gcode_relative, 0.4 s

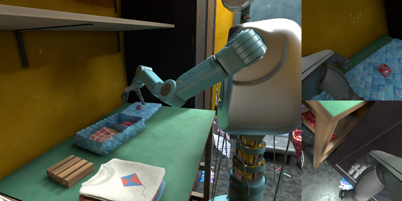R 141 -401 733, -34 0 -94, 94 0 -34, 42, tips 15 18 124, 21 75 126, 4 75 125. L 623 -35 901, 0 -23 -97, -100 4 -1, 96, tips 15 12 123, 21 -106 124, 4 -106 125. Base. Camera 83 973 1258, 38 -88 -30, -92 -38 -5

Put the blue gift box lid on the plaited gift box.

T2 G91 G1 X11.4 Y-59.0 Z-4.3 A-13.9 B1.0 C2.5 S96.0
